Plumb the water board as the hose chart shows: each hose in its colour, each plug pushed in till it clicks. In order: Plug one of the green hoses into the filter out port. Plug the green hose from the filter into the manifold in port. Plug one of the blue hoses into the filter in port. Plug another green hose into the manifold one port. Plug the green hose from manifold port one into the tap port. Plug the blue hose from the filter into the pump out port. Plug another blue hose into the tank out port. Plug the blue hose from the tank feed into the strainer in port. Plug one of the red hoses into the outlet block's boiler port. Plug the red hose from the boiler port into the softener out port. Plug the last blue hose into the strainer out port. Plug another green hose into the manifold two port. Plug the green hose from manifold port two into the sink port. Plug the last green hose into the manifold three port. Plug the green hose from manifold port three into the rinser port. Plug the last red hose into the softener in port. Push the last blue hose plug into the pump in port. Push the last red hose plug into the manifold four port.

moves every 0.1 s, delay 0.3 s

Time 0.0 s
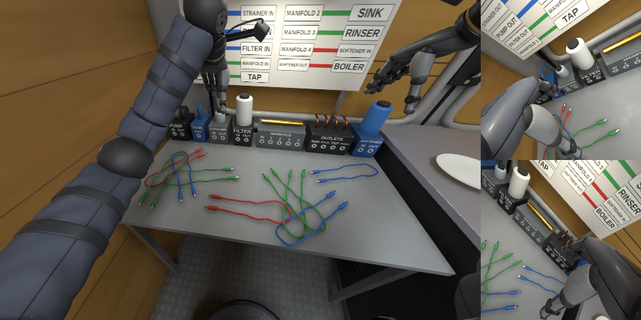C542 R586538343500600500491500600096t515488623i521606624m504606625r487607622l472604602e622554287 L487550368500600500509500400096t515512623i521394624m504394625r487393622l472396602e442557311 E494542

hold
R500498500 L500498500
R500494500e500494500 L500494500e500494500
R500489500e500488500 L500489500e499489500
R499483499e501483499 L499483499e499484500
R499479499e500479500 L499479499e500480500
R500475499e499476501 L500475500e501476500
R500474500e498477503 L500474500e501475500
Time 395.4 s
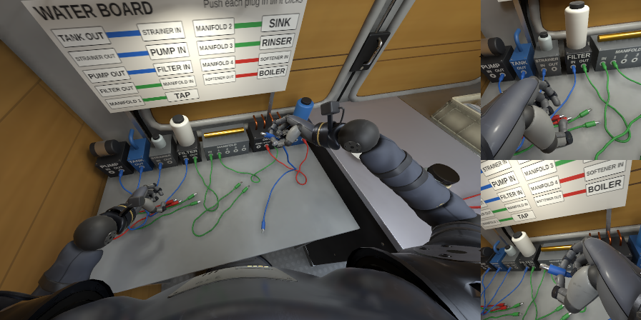C555 R522594335421562497496499600002t517534606i518558607m507545563r490543555l478542550e621596266 L432640305545587522544500410014t517473606i517433608m507457575r490460566l478461559e395610196 E494554

hold
hold
hold
R499499501
hold
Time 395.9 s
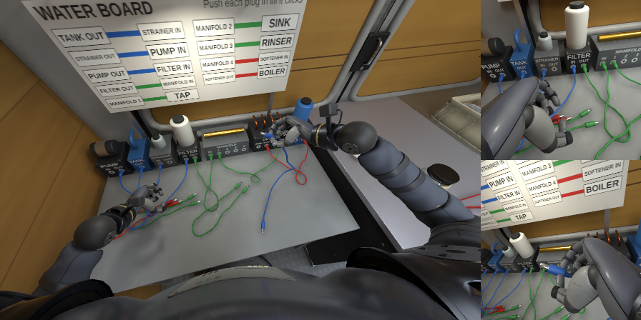C555 R522594335422562498496499600003t518534606i518558608m507545563r490543555l478542550e621596266 L432640305545587522544500410014t517473606i517433608m507457575r490460566l478461559e395610196 E494554

R500500500
hold
hold
hold
hold
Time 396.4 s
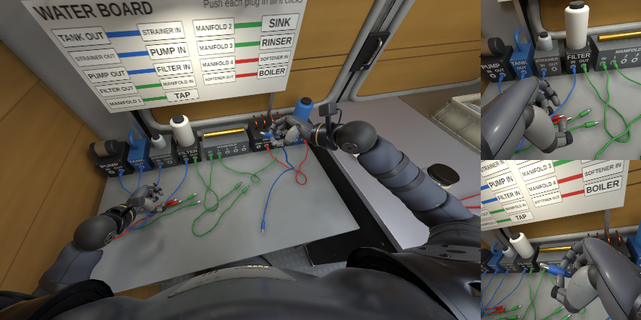C555 R522594335422562498496499600003t518534606i518558608m507545563r490543555l478542550e621596267 L432640305545587522544500410014t517473606i517433608m507457575r490460566l478461559e395610196 E494554

hold
R494509504500504498500
R488520508499508496500
R481530512499512494500i502493496 L500500500
R476538515499516492500t500505498
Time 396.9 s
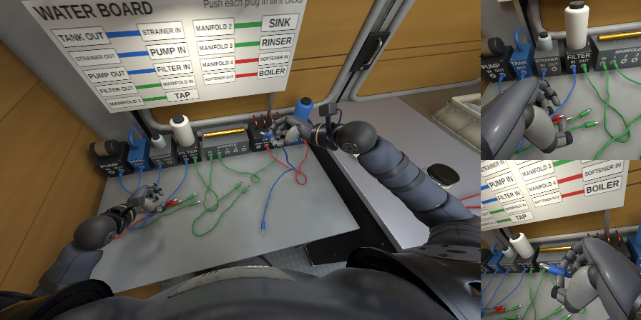C555 R521595336422563500499499600003t518534606i518558608m507545563r490543555l478542550e619598268 L432639305545587522544500410014t517473606i517433608m507457575r490460566l478461559e395610196 E494554

R475543512499518490500t500506497i501492495l501499501
R477546507498520489500t500508496i501491494
R482549498497521489500t501509496i502490494
R487549488496521490500t501510495i502489494
R493547481495520490500t502512494i502488493e466522480
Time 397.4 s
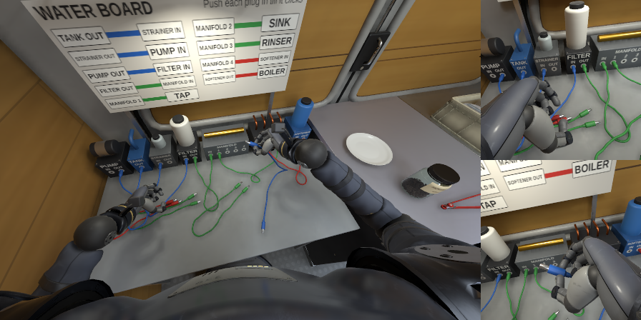C555 R511614343434573517524500597003t517534606i518558608m507545563r490543555l478542551e602613272 L432639305545587522544500410014t517473606i517433608m507457575r490460566l478461559e395610196 E494554

R497544478495518491500e473517480
R499535481496514493500e479512483
R499524487497510495500e485508489
R500512494498505498500t501510495i500489494
Rt501506497i499493497
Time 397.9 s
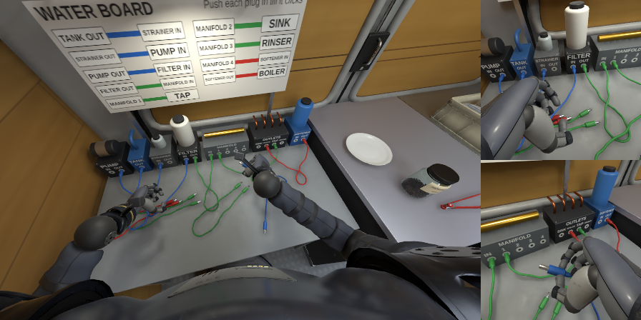C555 R507641335458585531559500581002t517534606i520557607m507545563r490543556l478542551e579629262 L432640305545587522544500410014t517473606i517433608m507457575r490460566l478461559e396610196 E494554

Rt501504498i500495498
hold
Ri501494497
hold
hold
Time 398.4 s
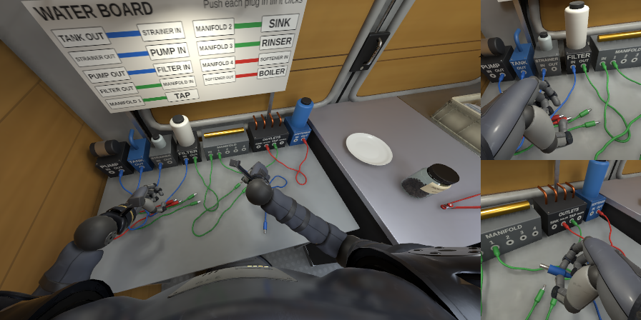C555 R507645333461586531562500578003t518534606i518558608m507545563r490543556l478542551e577630261 L432640305545587522544500410014t517473606i517433608m507457575r490460566l478461559e395610196 E494554

B500500506
B500500515
B500500525
R498500499 B500500535
L499500499 B500500544
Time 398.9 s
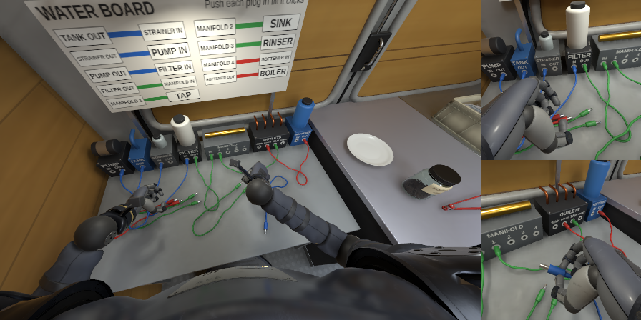C555 R507645333461586531562500578003t518534606i518558608m507545563r490543556l478542551e577630261 L432640305545587522544500410014t517473606i517433608m507457575r490460566l478461559e395610196 E494554

L499500499500499500500 B500500552
B500500558
R500499500 B500500565
B500500570
B500500574
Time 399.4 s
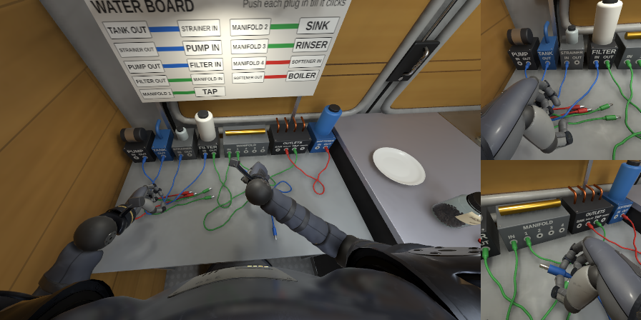C555 R507645333461586531562500578003t518534606i518558608m507545563r490543556l478542551e577630261 L432640304544587522545500411014t517473606i517433608m507457575r490460566l478461559e396610195 E494554

B500500576
B500500578
L500500499 B500500579
B500500578
B500500576
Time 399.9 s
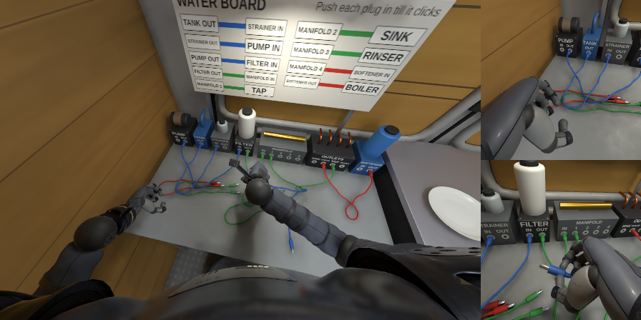C555 R507644333461587531562500578003t518534606i518558608m507545563r490543556l478542551e578630258 L432640304545587522545500411014t517473606i517433608m507457575r490460566l478461559e395610199 E494554

B500500572
R500500500 B500500567
B500500561
B500500555
B500500547
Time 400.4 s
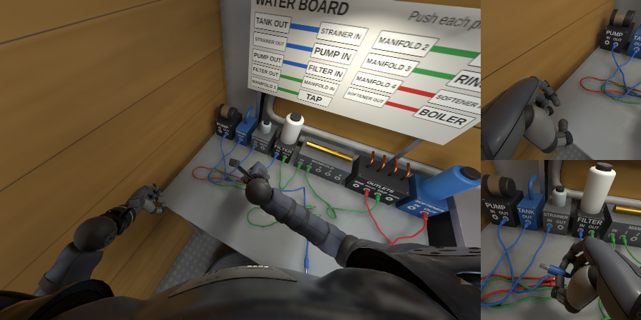C555 R507644333461587531562500578003t518534606i518558608m507545563r490543556l478542551e578630259 L432640304545587522545500411014t517473606i517433608m507457575r490460566l478461559e395610198 E494554

B500500538
R501500500 L501500501 B500500529
B500500520
B500500510
R502500500
